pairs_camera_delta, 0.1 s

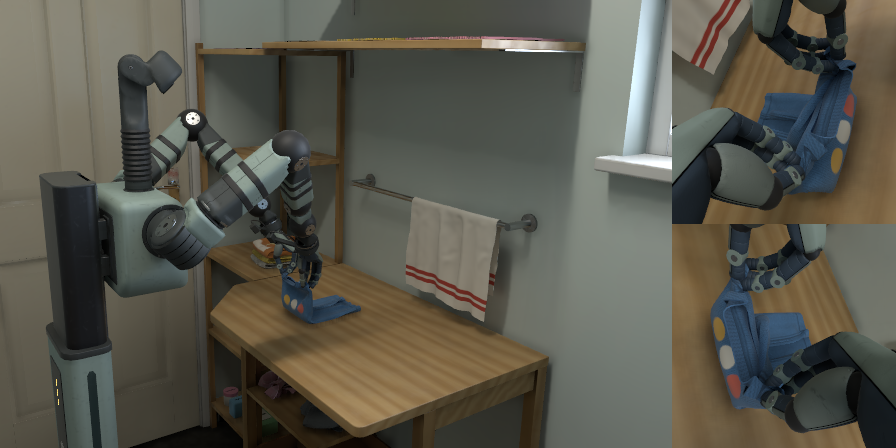R -86 162 1775, -14 98 13, 37 -7 92, 0, tips 14 36 103, 18 48 105, 4 48 105, -11 42 102. L -151 134 1867, -16 98 15, -99 -15 -7, 0, tips 14 -38 101, 17 -49 105, 3 -49 105, -11 -45 103. Base. Camera 726, 1 -97 -25

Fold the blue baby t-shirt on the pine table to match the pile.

R: position x=-1 y=+0 z=-1 thumb thumb_x=+1 thumb_y=+16 thumb_z=-7 index index_x=-2 index_y=-12 index_z=-5 middle middle_x=+0 middle_y=-7 middle_z=-3 ring ring_x=+0 ring_y=+0 ring_z=+0 | L: position x=-1 y=+0 z=-1 thumb thumb_x=+1 thumb_y=-13 thumb_z=-6 index index_x=+1 index_y=+11 index_z=-4 middle middle_x=+0 middle_y=+5 middle_z=-2 ring ring_x=+0 ring_y=+0 ring_z=+0 | base forward=+3 left=+0 turn_left=+0.0
